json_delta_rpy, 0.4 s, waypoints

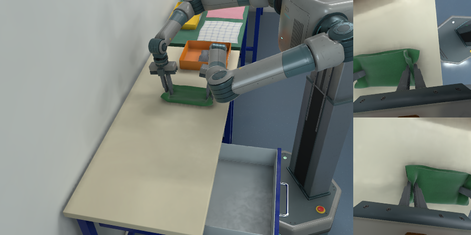R 588 -300 869, -12 7 -99, -85 50 14, 11. L 407 -195 868, 12 -7 -99, -85 50 -14, 13. Base. Camera 858 1165 1949, -15 -75 -64, -97 25 -6

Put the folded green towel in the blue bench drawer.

{"right": {"position": {"x": 2.5, "y": -1.8, "z": 3.3}, "rotation": {"roll": -0.9, "pitch": -1.2, "yaw": 0.1}, "grip": 0.04}, "left": {"position": {"x": -1.5, "y": 1.3, "z": 1.1}, "rotation": {"roll": 0.8, "pitch": 1.5, "yaw": 0.0}, "grip": 0.05}, "base": {"forward": 0.1, "left": 0.0, "turn_left": 0.0}}
